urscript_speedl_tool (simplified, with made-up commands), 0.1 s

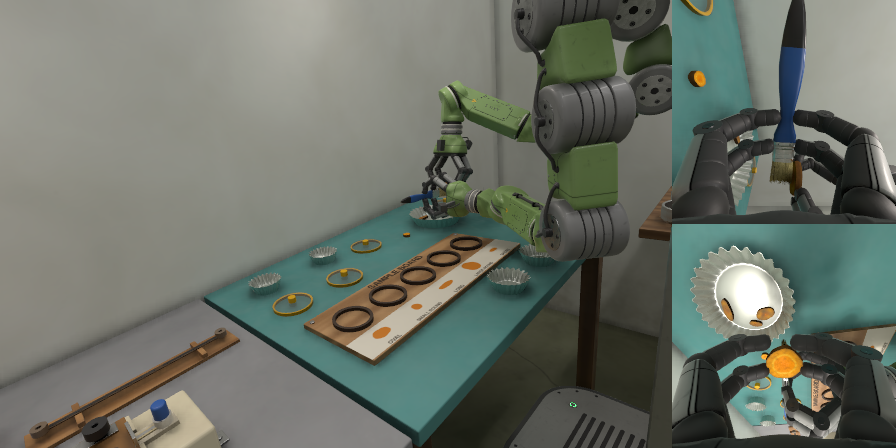R 292 287 1118, -17 98 -12, 58 0 -81, 18, tips 18 -20 128, 18 14 127, -18 26 131, -18 -24 131. L 219 293 1075, -59 1 81, 3 -100 3, 10, tips 18 15 130, 18 -11 130, -18 -18 130, -18 19 130. Base. Camera 413, -5 30 95, 99 15 0

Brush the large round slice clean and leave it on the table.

right: speedl(in_tool([0.000, 0.003, -0.002, 0.00, 0.00, 0.00]), a=5)
right: rq_move(219)
right: set_thumb([0.000, 0.000, 0.000])
right: set_index([0.000, 0.000, 0.000])
right: set_middle([0.000, 0.000, 0.000])
right: set_ring([0.000, 0.000, 0.000])
left: speedl(in_tool([0.056, 0.015, 0.000, 0.00, 0.00, 0.00]), a=5)
left: rq_move(255)
left: set_thumb([0.000, 0.000, 0.000])
left: set_index([0.000, 0.000, 0.000])
left: set_middle([0.000, 0.000, 0.000])
left: set_ring([0.000, 0.000, 0.000])
set_base([0.000, 0.000, 0.00])
